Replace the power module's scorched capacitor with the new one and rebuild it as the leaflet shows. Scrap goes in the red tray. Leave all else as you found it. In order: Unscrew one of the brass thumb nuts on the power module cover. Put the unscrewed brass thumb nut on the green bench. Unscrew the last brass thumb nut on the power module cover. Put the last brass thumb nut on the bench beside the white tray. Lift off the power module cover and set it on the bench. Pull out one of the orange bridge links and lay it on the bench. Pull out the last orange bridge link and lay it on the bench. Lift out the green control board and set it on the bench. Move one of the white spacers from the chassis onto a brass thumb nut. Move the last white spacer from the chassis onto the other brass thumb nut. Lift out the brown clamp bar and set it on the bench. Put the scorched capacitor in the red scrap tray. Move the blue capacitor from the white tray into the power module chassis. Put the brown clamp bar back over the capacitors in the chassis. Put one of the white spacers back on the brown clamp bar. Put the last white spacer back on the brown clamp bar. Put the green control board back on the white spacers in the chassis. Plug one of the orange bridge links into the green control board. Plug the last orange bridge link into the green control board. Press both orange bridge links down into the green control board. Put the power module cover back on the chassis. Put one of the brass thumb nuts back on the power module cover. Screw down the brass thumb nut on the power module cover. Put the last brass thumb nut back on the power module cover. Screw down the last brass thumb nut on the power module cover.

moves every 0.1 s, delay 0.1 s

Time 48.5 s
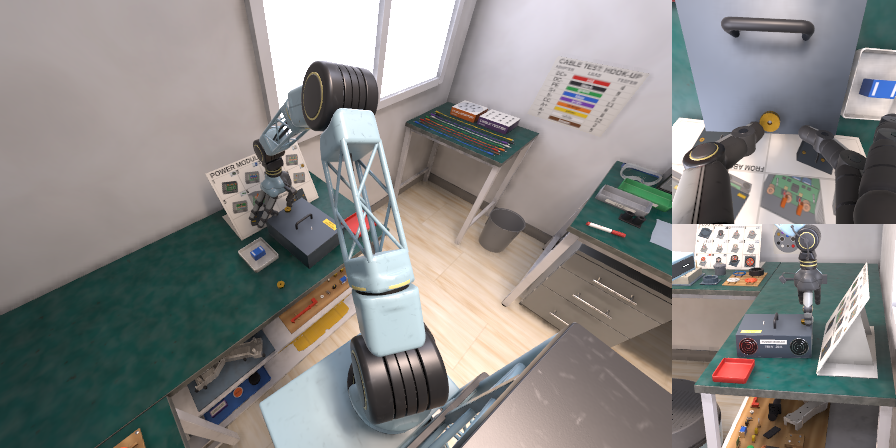C547 R440688450500600500431500428045t500462677i530623659m500530678r470623659e500551377

R511500521t500509498
R528500529t500504499
R529500519t500499500
R518501502
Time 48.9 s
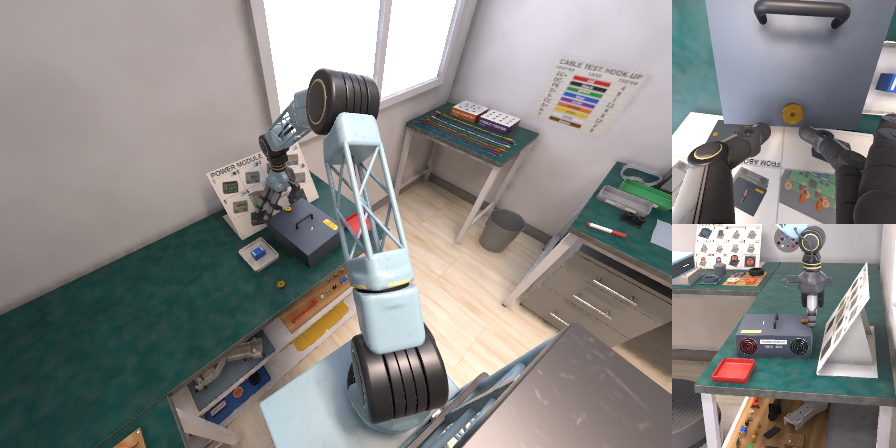C547 R448688458500600500431500427037t500470675i530623659m500530678r470623659e504554380

R509501488t500497501
R510502483t500498501
R517501486
R521500492m500492499
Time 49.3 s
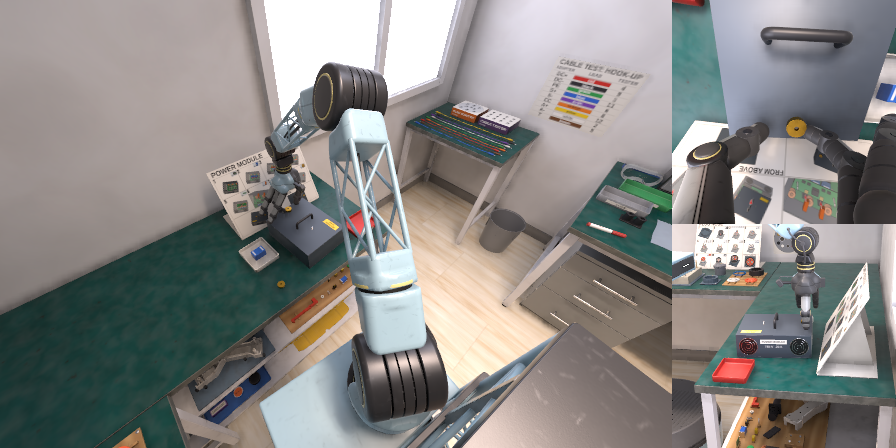C547 R452688454500600501431500428048t500467676i530623659m500538679r470623659e507550378

R518500493m500489499
R509501489m500486498
R489500477m500487498
R475498469
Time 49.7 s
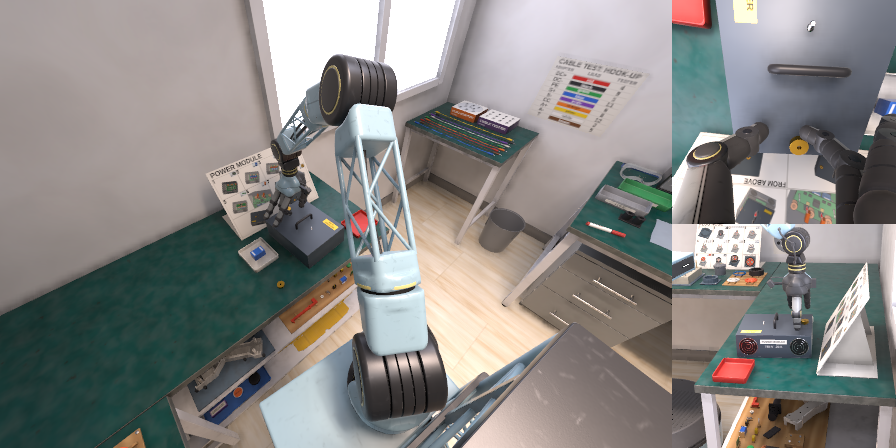C547 R455688448500600500431500427037t500467676i530623659m500527678r470623659e508546375

R474498478m500502500
R483500496m500504501
R490500512
R488499518m500503500
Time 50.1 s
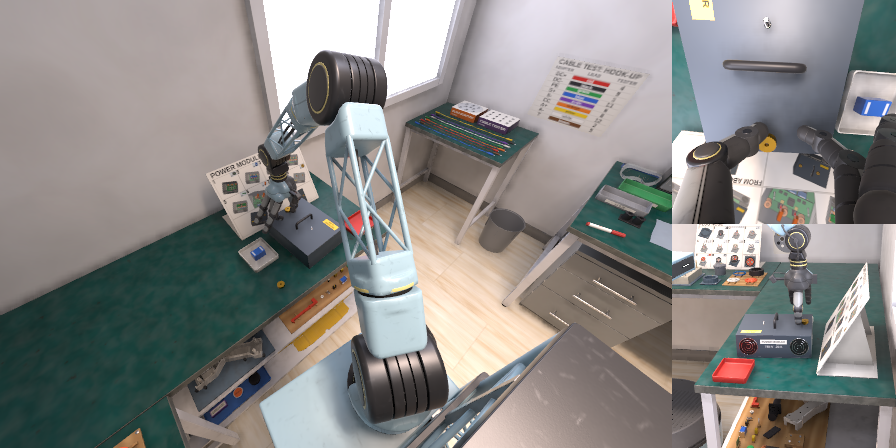C547 R447688444501600501431501428041t500465676i530623659m500529678r470623659e503546374

R481501514
R477501507t500506499m500501500
R480501505t500509498
R489501509t500512498
